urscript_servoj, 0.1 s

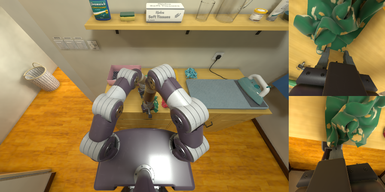R joints -31 32 36 104 0 9 12, 338 -26 910, 0 0 -100, 33 -94 0, 2. L joints -22 53 25 66 2 34 -134, 505 2 906, 1 -2 -100, -42 91 -3, 46. Torso joints 811. Base. Head 0 57. Camera 13 0 1673, 54 0 -84, 0 -100 0
servoj([-0.5350, 0.5631, 0.6198, 1.8071, -0.0086, 0.1493, 0.2043]) # right
rq_move(249) # right
servoj([-0.3907, 0.9262, 0.4332, 1.1575, 0.0297, 0.6009, -2.3399]) # left
rq_move(130) # left
set_torso([0.811])
set_base([0.000, 0.000, 0.0000])
set_head([0.0014, 1.0000])

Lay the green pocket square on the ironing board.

servoj([-0.5348, 0.5632, 0.6198, 1.8069, -0.0076, 0.1492, 0.2031]) # right
rq_move(254) # right
servoj([-0.3895, 0.9204, 0.4480, 1.1715, 0.0310, 0.5766, -2.3956]) # left
set_base([0.000, 0.000, 0.0001])
